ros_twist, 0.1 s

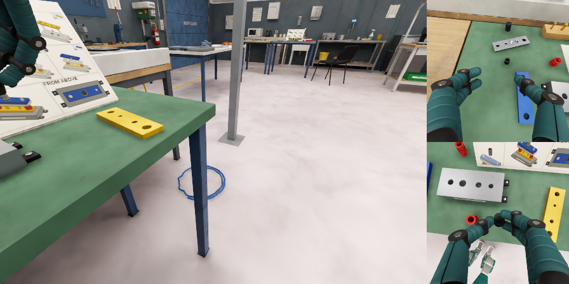R 493 -37 1008, 44 23 -87, 45 -89 -1, 9, tips 0 -14 146, 12 12 147, -12 14 147. L 470 437 1049, 66 25 -71, 35 -94 -1, 57, tips 0 37 145, 12 -36 146, -12 -36 146. Base. Head -46 32. Camera 170 -64 1042, 59 -61 -52, -72 -70 0

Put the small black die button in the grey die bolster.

right_twist: {linear: {x: 0.000, y: 0.000, z: 0.000}, angular: {x: 0.00, y: 0.00, z: 0.00}}
right_gripper: {position: 0.000}
right_thumb: {thumb_x: 0.000, thumb_y: 0.000, thumb_z: 0.000}
right_index: {index_x: 0.000, index_y: 0.000, index_z: 0.000}
right_middle: {middle_x: 0.000, middle_y: 0.000, middle_z: 0.000}
left_twist: {linear: {x: 0.000, y: 0.000, z: 0.000}, angular: {x: 0.00, y: 0.00, z: 0.00}}
left_gripper: {position: 0.057}
left_thumb: {thumb_x: 0.000, thumb_y: 0.000, thumb_z: 0.000}
left_index: {index_x: 0.000, index_y: 0.000, index_z: 0.000}
left_middle: {middle_x: 0.000, middle_y: 0.000, middle_z: 0.000}
cmd_vel: {linear: {x: 0.050, y: 0.111}, angular: {z: -0.24}}
head: {pan: 0.00, tilt: 0.00}
